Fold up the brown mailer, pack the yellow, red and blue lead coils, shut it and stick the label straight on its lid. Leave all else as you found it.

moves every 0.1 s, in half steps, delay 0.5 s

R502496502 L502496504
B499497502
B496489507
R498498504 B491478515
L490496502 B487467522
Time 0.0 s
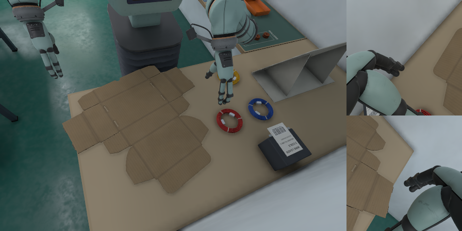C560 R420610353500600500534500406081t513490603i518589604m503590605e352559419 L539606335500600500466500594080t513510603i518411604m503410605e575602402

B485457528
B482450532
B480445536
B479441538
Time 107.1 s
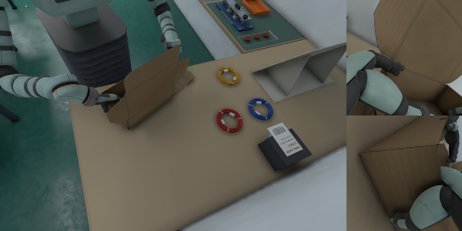C560 R460656337536585463571501570015t509523604i518550605m504551604e363637356 L497644376430514430432515571077t520501606i518411604m505411604e497642494

R509448512526502528500 L528466532517498501500t498495500
R516472525524504524500 L543484546526496502500
R526488538524504521500 L548506549522496502500
R536500545521504519500 L541522542514496501500
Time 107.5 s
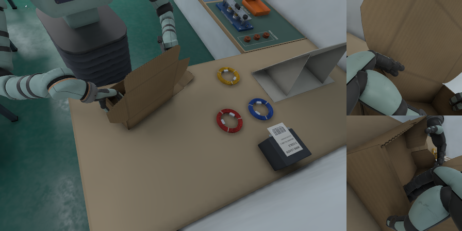C560 R460643337524594476571500570027t512519604i518558605m504559605e369626344 L494641373430515430431514571080t512505604i518411604m502410604e505638494

R541528545513504510500 L524518524507498500500
R538556542
R527576531500500500500e524548541
R514582518
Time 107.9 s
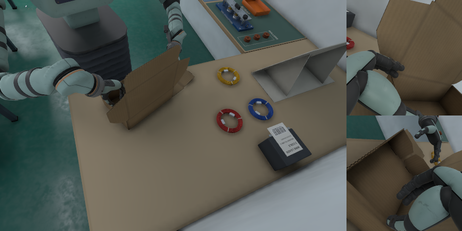C560 R463636342505600495572500569027t512520604i518558605m504559605e379615337 L503638382432526432430503571075t510500605i518411604m501413604e510630502

R504552511 L497498500
hold
R497500500
hold
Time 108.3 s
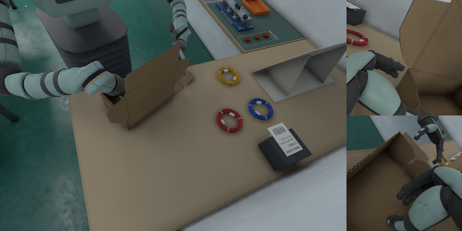C560 R472647351499600501574500568027t512520604i518559605m504559605e387620342 L507641385432528432429500571075t510500604i518411604m501413604e512627504

hold
hold
R498498499
hold
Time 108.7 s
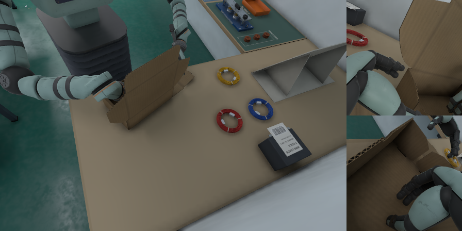C560 R473654352500600500573500568027t512520604i518559605m504559605e387624346 L507641385432527432429500571075t510500604i518411604m501413604e512627504

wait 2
L507484520496516479500t502495500i500505501m502509502e518474509
L515470539491530460500t502489500i500511501m502514502
L519470540487534455500t502489500i500513501m502514501
L520478533485536453500t501494500i500511500m501512500
L520482526487538452500t501494500i500510500m500511500
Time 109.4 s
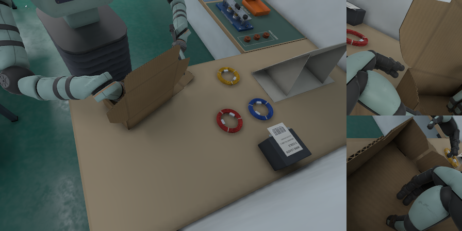C560 R473654352500600500573500568027t512520604i518559605m504559605e387624346 L507641385432527432429500571075t510500604i518411604m501413604e512627504

L520486520487536452500i500510500m500505500
L520488520487536455500i500509500m500505500
L518488522488536453500t500491499i500503499m500502499
L520492520488536453500t500499500i500502500m500502500
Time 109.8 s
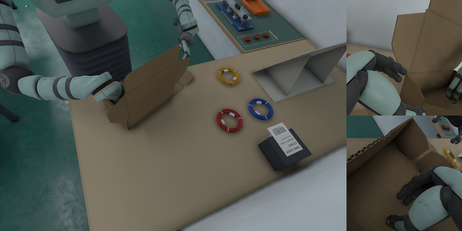C560 R473654352500600500574500568027t512520604i518559605m504559605e387624346 L511636393429546446453527584051t512490605i518425606m504428605e512625507

L521498521488536453500t500492499i500507499m500503499
L521504521488536453500t500503500i500501500m500501500
L521510519488536453500
L524514518488536453500
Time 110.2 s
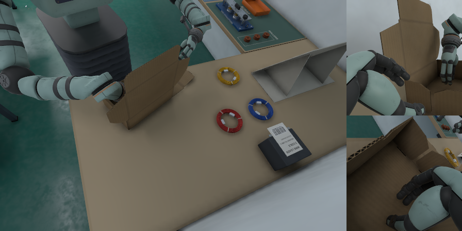C560 R473654352500600500574500568027t512520604i518559605m504559605e387624346 L516635399436566460491546588038t513485604i518435605m504435605e515624503

L521522519489534456500i500499500
L516548515491526465500
L510566510496516476500
L504544505497508488500
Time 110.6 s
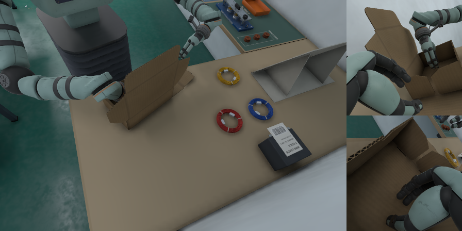C560 R473654352500600500574500568027t512520604i518559605m504559605e387624346 L522637403453582468532550580033t513483604i518437605m504436605e519621499

L499512502
L497498500501500498500
hold
R497500500 L496498499
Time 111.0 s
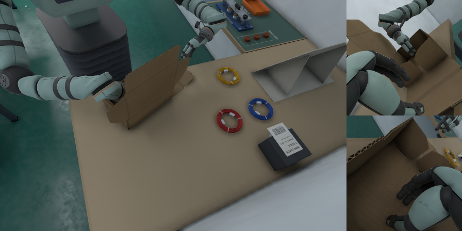C560 R473654352500600500574500568027t512520604i518559605m504559605e387624346 L527647407470590469560543568036t513485604i518436605m504436605e519623496

R494512501 L492512497
R493524500500498497500 L489526494
R494524501 L491528493
R496518502500500500500 L491524493
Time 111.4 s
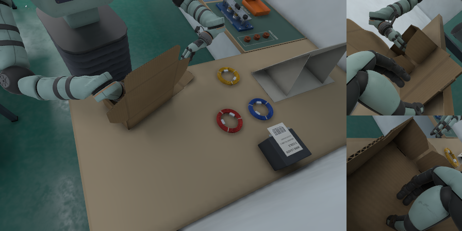C560 R473654352500600500574500568027t512520604i518559605m504559605e387624346 L527650407471591469562542567036t513485604i518436605m504436605e519623496

R497512500 L484514488501500498500
R497512500 L481504483502500497500
Rt501501500 L479498479505500496500
L477490477506500495500
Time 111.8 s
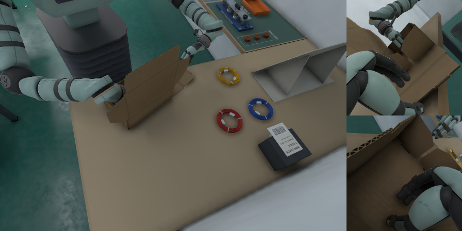C560 R472658352501600500573499568027t512519604i518558605m504559605e386626347 L526654406471591469562542567036t513485604i518436605m504436605e517626494

Ri500501500 L482470481506500492500
L485450486505500494500
Rt502502501i500501501 L482436484505500496500
Rt501501500 L476428476
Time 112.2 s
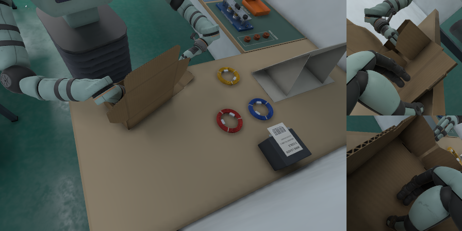C560 R472658352500600500573500568027t512519604i518558605m504559605e387626347 L522657402473592471562540567036t513485604i518436605m504436605e517627492

Rt501506500i500498500m500499500 L467426467
Rt501511498i500494499m500497499 L462430461
Rt501509498i500496499 L456440456
Rt501506499i500497499m500499500 L449450451t500498500
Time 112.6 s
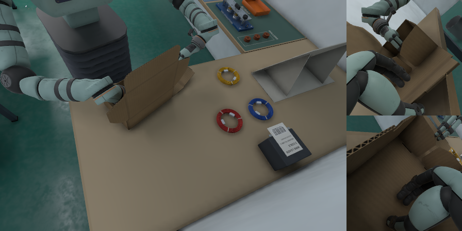C560 R472659352500600500573500568027t512519604i518558605m504559605e387626347 L519648399477594476564533569038t513486604i518436605m504436605e521623491

Rt501504499i500501500 L446460446e506502444
Rt501503500m500502501 L444470444t500497500
Rt501502500 L444482444
Ri500503501 L453490453t500497500
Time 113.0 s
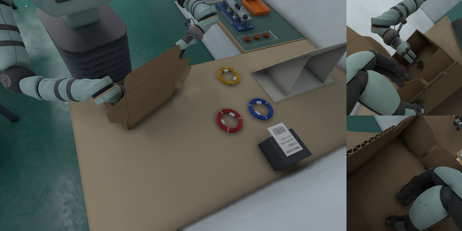C560 R472659351500600500573500568023t512520604i518555605m504556604e387626347 L511633390477594476564533569038t513487604i518436605m504436605e526618484

Rt501501501 L494484498
L537480547497500500500
L559490568495500504500t500498500
L565504570495500506500e495502572
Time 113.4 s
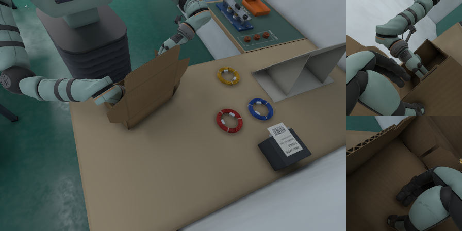C560 R472659351500600499573500568023t512521604i518555604m504556605e387626347 L500627380477594476564533569037t513486604i518436605m504436605e527618474

Rt501500500 L567512567495500506500t499499500e489506567
L565518566492500507500t500500501e485506562
L564528564492500507500t500501500e482510557
L561538562492500507500t500502500
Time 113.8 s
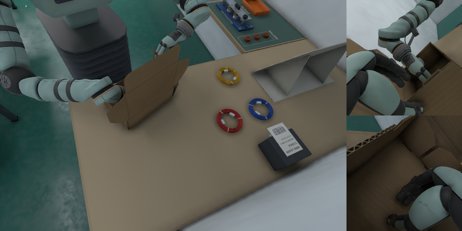C560 R472658351500600499573500568024t512521604i518556605m504557605e387626347 L503624384476594474564535569036t513484604i518436605m504436605e528616478

L557550557491502508500
Ri500502500 L549552551491502508500
L530534530495500506500
hold
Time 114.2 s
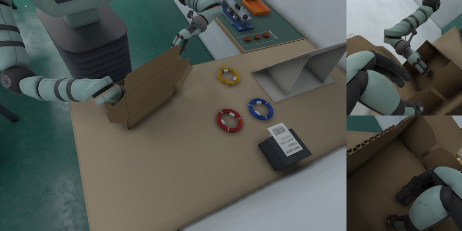C560 R472658352500600500573500568025t512520604i518556605m504558605e387626347 L518628399471591469561542567035t513484605i518436605m504436605e524618492

hold
hold
Rt501502500 L497522498505500494500
L495546494507500491500
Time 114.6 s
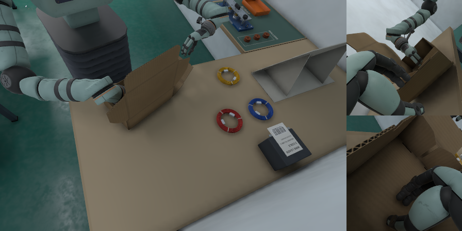C560 R472659352500600499573500568025t512519604i518556605m504557605e387626347 L528638409466587463559550564037t512486605i518436605m504436605e520621498

Rt501503500i500500501 L495554494505500494500
L495556494
L492550491
Rt501502500i500501500 L487536487
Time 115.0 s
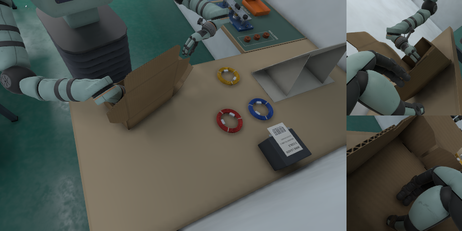C560 R472659352500600499573500568025t512520604i518557605m504558605e387626347 L528640409467588465560548564037t512486605i518436605m504436605e520621498

L479520481
L476504476
L474482475
Rt501501500 L474462475
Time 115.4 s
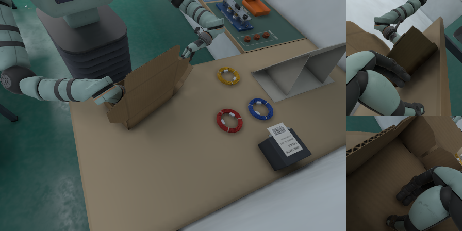C560 R472658352500600500573500568025t512519604i518556605m504558605e387626347 L527653407469589467561545565037t512486605i518436605m504436605e517626495

L472454474
Ri500502500 L471456472
L468462470
Rt501502500i500501500 L466466466500500500500
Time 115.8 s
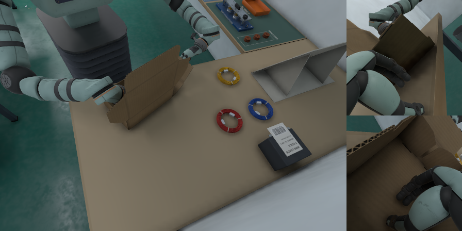C560 R472658352500600500573500568025t512520604i518557605m504558605e387626347 L522654402470589467561545565037t512486605i518436605m504436605e516629493

Rt501503500 L463466463502500497500m500499501
Rt501506500i500498500m500499500 L461464462504500495500
Rt501506499 L459470461506500495500e509496462
L459478458506500495500
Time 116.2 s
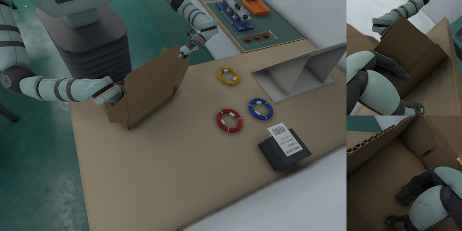C560 R472659352500600500573500568026t512519604i518557605m504558605e387626347 L516645396470590467561545565037t512486605i518436605m504436605e518627490

Rt501505499 L457486457506500495500
Rt501503500i500501500 L455494457508500493500
Rm500501500 L463500463509500492500
Rt501502500 L470504470510500487500m499497500
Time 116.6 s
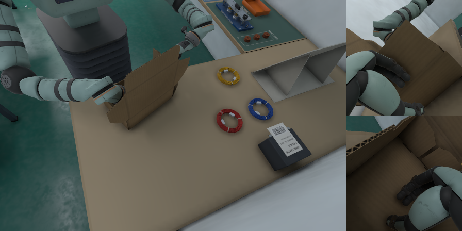C560 R472659352500600499573500568025t512520604i518556605m504558605e387626347 L507639388473591470562540567037t512486605i518436605m504437606e520626483

L479514478503500480500i500496501
L487524487495498474500i500495501m499496500
Rt501504500i500499500m499500500 L492528494490498470500m500498500
Rt501506499m500499500 L497530498491498465500m501500500
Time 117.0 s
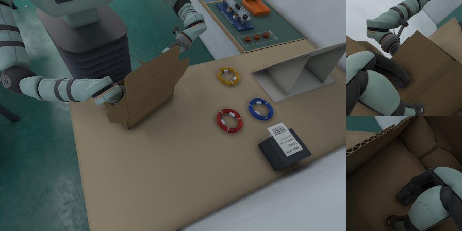C560 R472659352500600499573500568025t512520604i518556605m504557605e387626347 L499637380478594476564533569034t512486605i518439605m504438605e522624473

Ri500498500 L498528499492496464500i500498500m501501500e481522505
L498528499492494464500
L498530499492492464500i500501500m500501500
Rt501504500i500499500 L498530499491492465500
